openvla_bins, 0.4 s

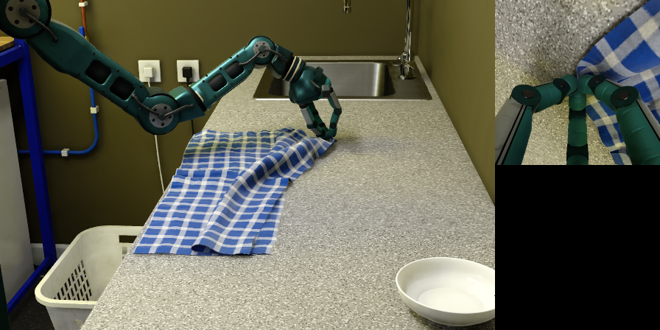R 183 -77 1639, 40 84 36, -91 31 28, 0, tips 0 -9 154, 6 4 154, -7 4 155. Camera 1432, -3 -94 -34

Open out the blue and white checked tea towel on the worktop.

167 109 132 136 132 116 12 128 128 128 128 128 128 128 128 128
